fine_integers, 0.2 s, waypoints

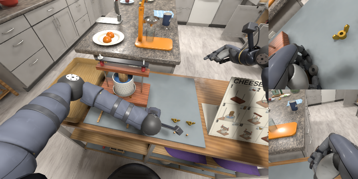R 598 -321 269, 36 59 -72, 85 -52 0, 0, tips 21 44 80, 17 47 124, 6 43 75, -10 40 66, -22 39 60. L 391 -92 7, 1 0 -100, -97 26 -1, 21, tips 16 -21 106, 17 -72 107, 6 -43 74, -10 -40 66, -22 -39 60. Base. Head 2 51. Camera 126 3 598, 63 2 -77, 4 -100 0
59756,-32076,26923,-22793,-12803,-9228,0,2123,4366,8037,1737,4669,12416,572,4311,7487,-1022,4002,6612,-2237,3882,5976,39059,-9243,746,-19146,24891,-106,2101,1648,-2149,10617,1675,-7159,10712,621,-4342,7428,-992,-4002,6591,-2151,-3930,5966,0,0,0,377,8839

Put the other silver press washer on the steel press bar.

59784,-32099,26895,-22790,-12798,-9225,0,2122,4377,8004,1695,4805,12467,570,4311,7478,-1024,4002,6602,-2234,3883,5967,38973,-9145,519,-19157,24898,-44,2059,1658,-2403,10669,1680,-7030,10800,621,-4371,7472,-993,-4006,6655,-2124,-3915,6011,1,0,-3,393,8832
